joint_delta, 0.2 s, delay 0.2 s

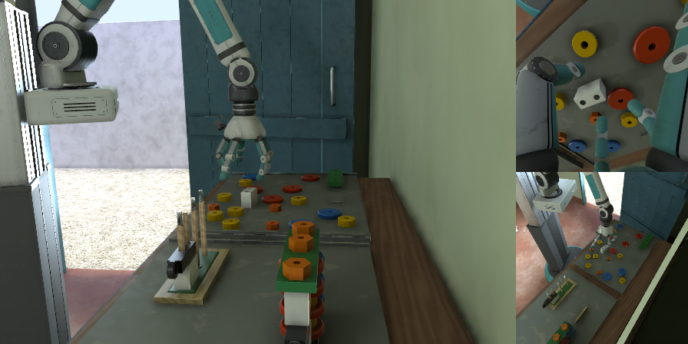R joints 21 35 119 -1 26 2, 477 -160 88, -1 -1 -100, 93 -37 0, 78, tips 0 -47 147, 113 -37 129, 28 38 146, -28 38 146, -113 -37 129. Torso joints 771. Base. Camera 213 -1340 358, 24 95 -22, 97 -25 -3

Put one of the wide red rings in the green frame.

R397549470509480594499t500500500i500500500m500500500r500500500l500500500 B500500500
